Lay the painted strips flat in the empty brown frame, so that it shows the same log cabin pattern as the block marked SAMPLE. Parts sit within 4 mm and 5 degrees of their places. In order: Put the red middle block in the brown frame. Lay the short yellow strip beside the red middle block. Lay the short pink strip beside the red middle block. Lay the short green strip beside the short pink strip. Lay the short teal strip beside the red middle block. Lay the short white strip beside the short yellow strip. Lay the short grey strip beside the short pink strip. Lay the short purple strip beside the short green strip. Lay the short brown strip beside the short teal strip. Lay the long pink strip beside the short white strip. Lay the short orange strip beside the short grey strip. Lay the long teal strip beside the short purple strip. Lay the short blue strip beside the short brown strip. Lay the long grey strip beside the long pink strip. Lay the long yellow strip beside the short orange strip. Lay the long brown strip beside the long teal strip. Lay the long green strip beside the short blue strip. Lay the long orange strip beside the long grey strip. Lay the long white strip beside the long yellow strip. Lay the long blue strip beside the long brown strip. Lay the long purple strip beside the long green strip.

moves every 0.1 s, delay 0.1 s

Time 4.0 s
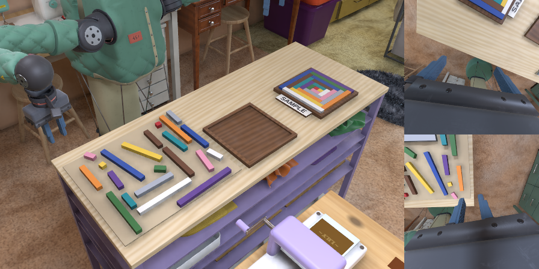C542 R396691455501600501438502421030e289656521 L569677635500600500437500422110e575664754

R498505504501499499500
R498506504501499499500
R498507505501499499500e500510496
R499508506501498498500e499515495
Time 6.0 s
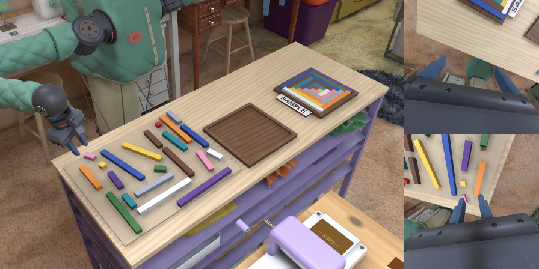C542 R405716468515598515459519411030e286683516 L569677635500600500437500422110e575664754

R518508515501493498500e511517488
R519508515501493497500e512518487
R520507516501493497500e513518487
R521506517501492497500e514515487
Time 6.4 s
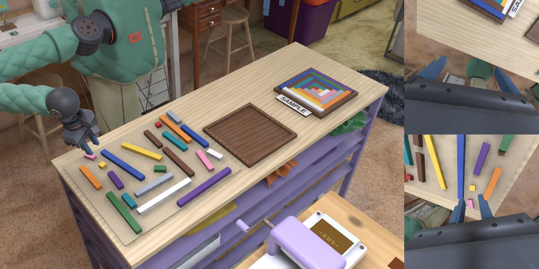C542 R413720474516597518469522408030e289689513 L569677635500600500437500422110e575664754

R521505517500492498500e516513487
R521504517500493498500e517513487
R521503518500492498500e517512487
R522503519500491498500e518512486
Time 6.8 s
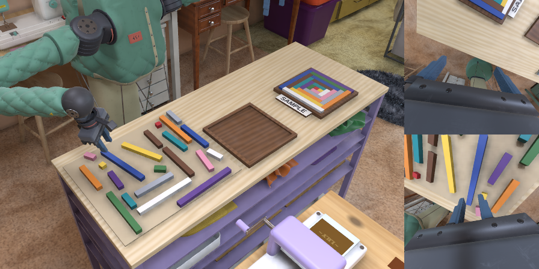C542 R422723481518596520480524405030e294694509 L569677635500600500437500422110e575664754

R521501519499492498500e519508487 Le500499497
R521501520499492498500e519507487
R524498523499490498500e522505485
R525498524499490498500e524502484 Le501499497
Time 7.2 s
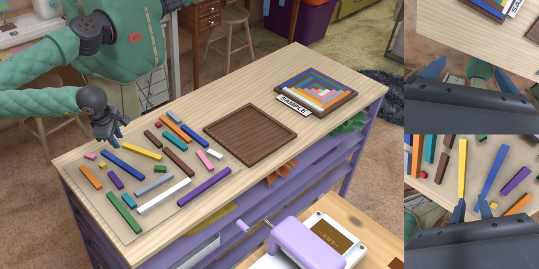C542 R430725488518596522492524403030e300697505 L569677635500600500437500422110e575663754

R522499522499491499500e522501486
R519497520498491499500e521499487 Le500500496
R518497520498491499500e520498488
R518495521498491499500e522496489
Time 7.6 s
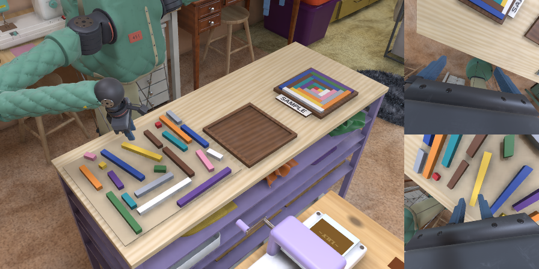C542 R439725497516596523506522403030e307697500 L569677635500600500437500422110e575663755

R517495521497491499500e521492489 Le503503495
R515496520497492500500e520492490
R514495519498492500500e521493490
R512496518498492500500e519489492
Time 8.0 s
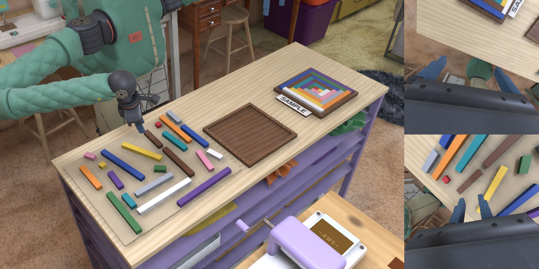C542 R447724506514597521519518403030e315694496 L569677635500600500437500422110e575663754

R511496518497493500500e518489492
R510494518497493500500e518487493
R509495517497493501500e517486493
R507495515497493501500e517487494
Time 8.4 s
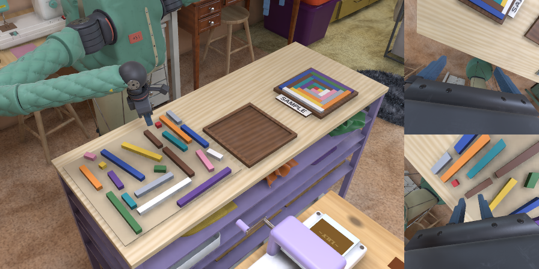C542 R451723512512597519529515405030e321689493 L569677635500600500437500422110e575664754

R507495515497493501500e517485494
R506496514497494501500e515486495
R505496513497494501500e515488495
R504495512497495501500e515488496
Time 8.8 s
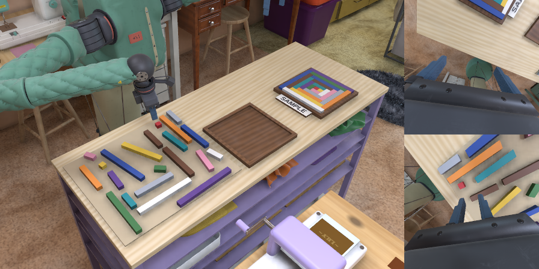C542 R455721519508599515539511409030e326683492 L569677635500600500437500422110e575663754

R503495511497495501500e512485497
R502496511497495501500e512485498
R502496510497496501500e511486498
R501496509497496501500e511485499
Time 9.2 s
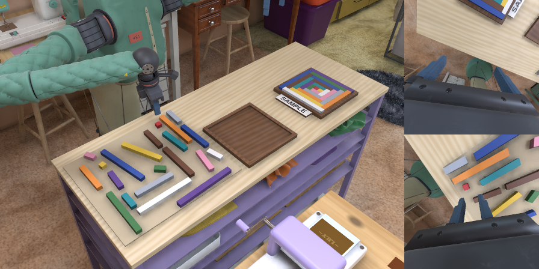C542 R456720523506599512545508411030e330677491 L569677635500600500437500422110e575663754

R501496508497496501500e511485499
R500497508497496501500e509487499
R499497507497497501500e509487500
R499496506497497501500e509487500
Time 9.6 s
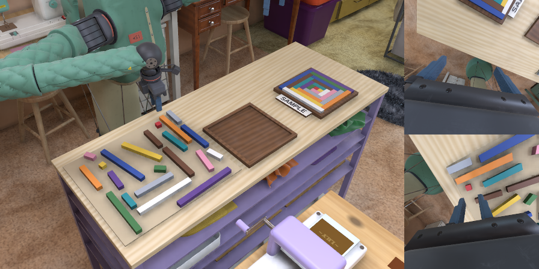C542 R457719527504600507551504414030e333672491 L569677635500600500437500422110e575663754

R499497506498497501500e509489500
R499497505498498501500e508490500
R499497504498498501500e507490500
R499497504e507491500
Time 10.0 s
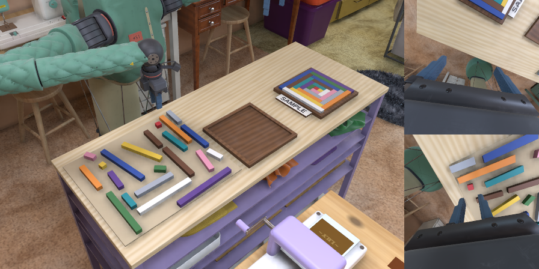C542 R457718529502600503554502416030e334667492 L569677635500600500437500422110e575664754

R499497504499498501500e508491500
R498498503499498501500e507493500
R499498503e506494500
R499498502499499500500
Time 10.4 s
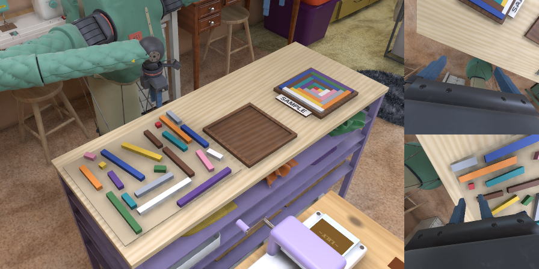C542 R456718530500600502557501418030e335663492 L569677635500600500437500422110e575663754

hold
R499499501499500500500
hold
hold
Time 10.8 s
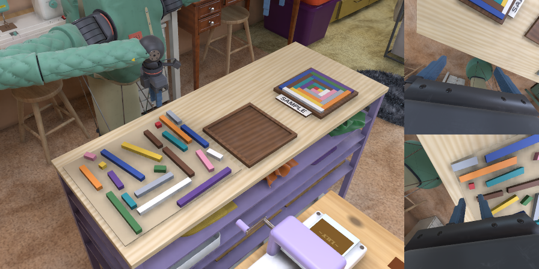C542 R456718530500600500557500418030e335663493 L569677635500600500437500422110e575663754

R499498501
hold
hold
R499499500
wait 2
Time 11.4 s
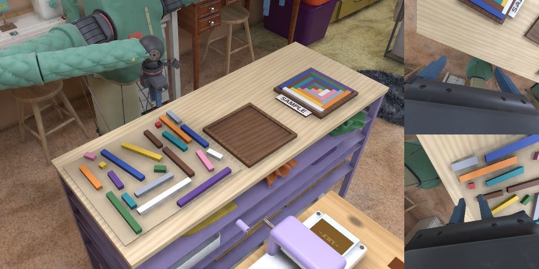C542 R456718530500600500557500418030e335663493 L569677635500600500437500422110e575663754

R500505501
R500512501
R499520500e507503498
R499524500
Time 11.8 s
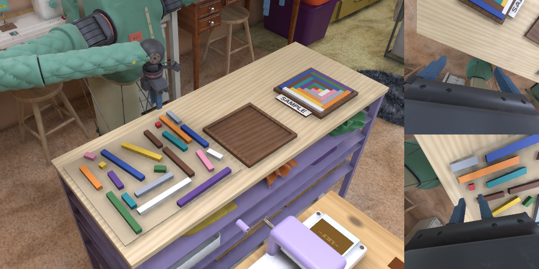C542 R456721530500600500557500418030e336664492 L569677635500600500437500422110e575663754

R499521501
R499515501
R500507501
hold
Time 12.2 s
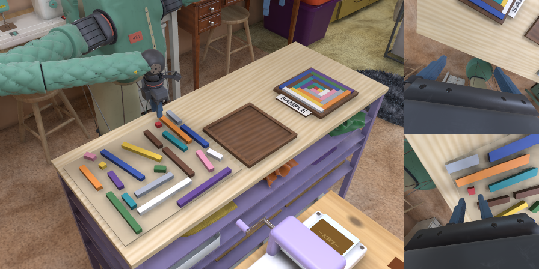C542 R456730530500600500557500418030e336666491 L569677635500600500437500422110e575663754

hold
hold
R499510501
R499521501
R499523501
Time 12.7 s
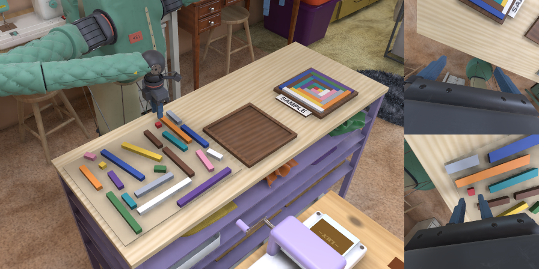C542 R456732530500600500557500418030e336667491 L569677635500600500437500422110e575663754

R499519500e509502498
R499514501e506500498
R500508501e506501498
R499504501e505503498
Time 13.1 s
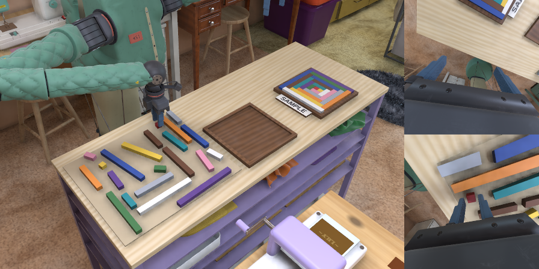C542 R456741530500600500557500418030e337669490 L569677635500600500437500422110e575663754

R500501500
hold
hold
R499499501500500500485
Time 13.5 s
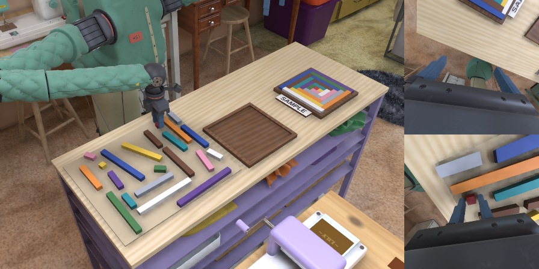C542 R456743530500600500557500418030e337670490 L569677635500600500437500422110e575663754

hold
hold
hold
R500497501
R500490501
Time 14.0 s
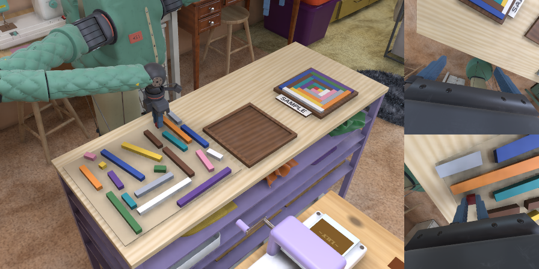C542 R456743530500600500557500418019e337670490 L569677635500600500437500422110e575663754

R499482501
R499478501
R499479501
R500487501
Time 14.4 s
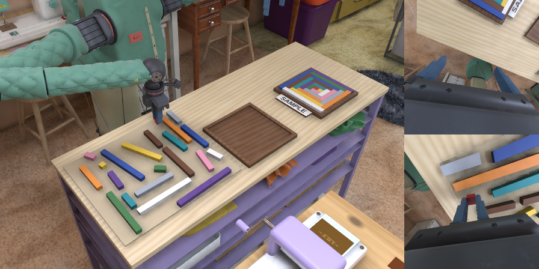C542 R456737530500600500557500418019e337669491 L569677635500600500437500422110e575663754

hold
hold
hold
hold
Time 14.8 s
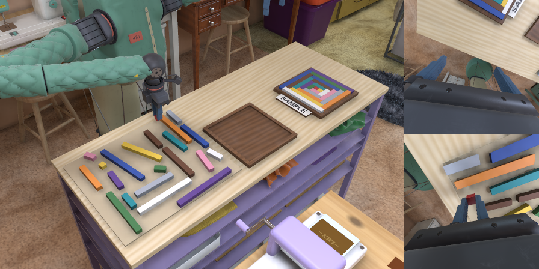C542 R456734530500600500557500418019e337668491 L569677635500600500437500422110e575663754

hold
R508496499e514491498
R519493498
R535490497500499500500
R548489496500498500500
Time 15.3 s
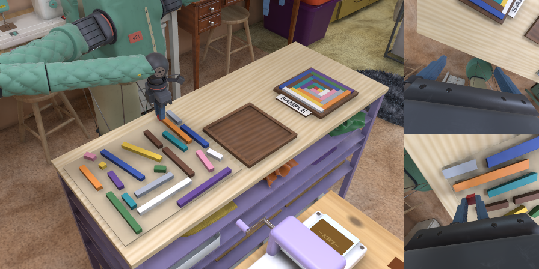C542 R460733530500600500557500418019e341665490 L569677635500600500437500422110e575663754

R557490495e562478495
R561493494499498500500e567478498
R561495494499498499500e565485500
R561497494500497499500e565491501
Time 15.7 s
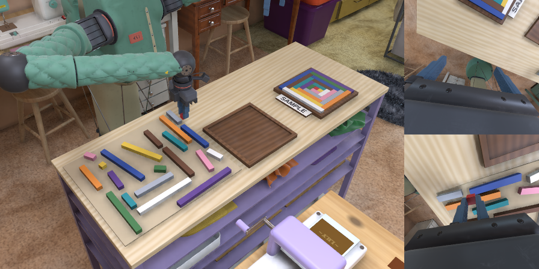C542 R484729528499600500560501420019e365656489 L569678635500600500437500422110e575663754

R561498493500497499500e564495503
R562499493e563498505 L498498500
R560499493499498499500e561501507
R555499494e557502509
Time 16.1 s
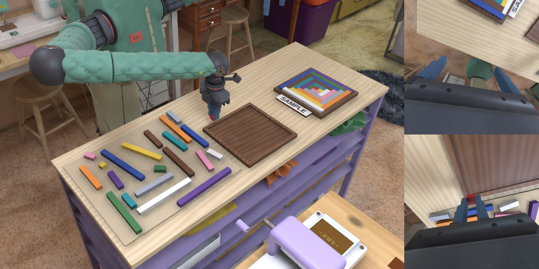C542 R511729525499600500562501422019e391652491 L569677635500600500437500422110e575663754

R549499495500498499500e550504509
R541500495e544507509
R532505495e536509507
R523512497e529512505
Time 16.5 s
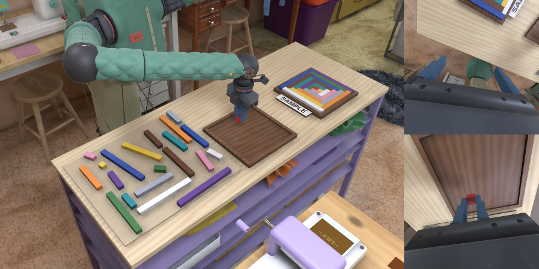C542 R534729523499600500565501424019e412652495 L569677635500600500437500422110e575663754

R514518498e522515502
R506522498e516516500
R502518498e511512500
R500512500
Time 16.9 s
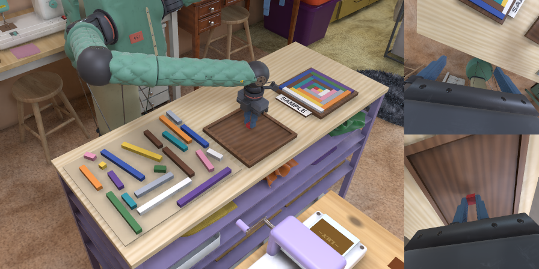C542 R541736523499600500565501424019e419656496 L569677635500600500437500422110e575663754

R498507501
R498504500
R499502500
R499500500500500500511
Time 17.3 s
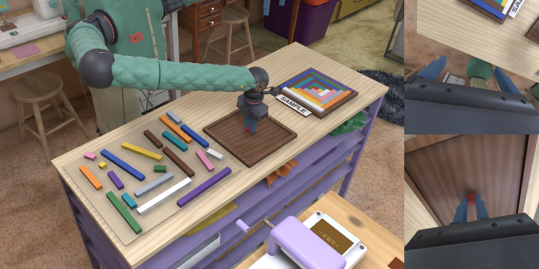C542 R541742523500600500565500424019e420658496 L569677635500600500437500422110e575663754

R499499500
hold
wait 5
R498499499
hold
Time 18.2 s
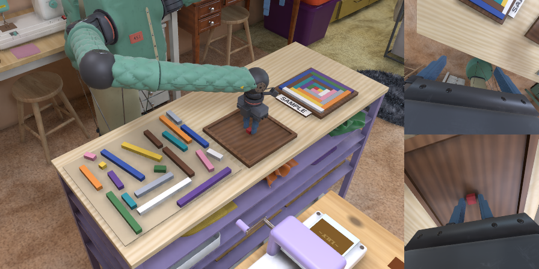C542 R541742523499600500565500424030e420658496 L569677635500600500437500422110e575663754

hold
hold
R498489500
R495478499
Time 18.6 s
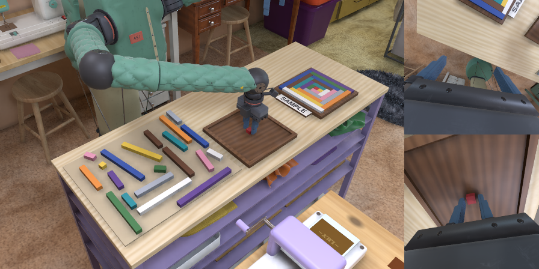C542 R541742522499600500565501424030e420658496 L569677635500600500437500422110e575663754

R484467495500499499500e487490499
R469465490500498500500e472489495
R453475485500498500500e460494491
R443490481500498500500e450502488
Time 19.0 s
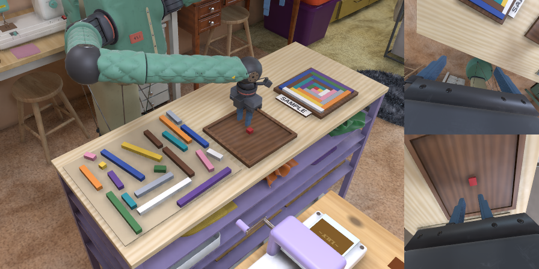C542 R532729519500600500566500425030e411653495 L569677635500600500437500422110e575663754

R438498479500497500500e445509487
R438499479500497500500e443512489
R439499480500497501500e444513492
R438499480501497501500e443514495
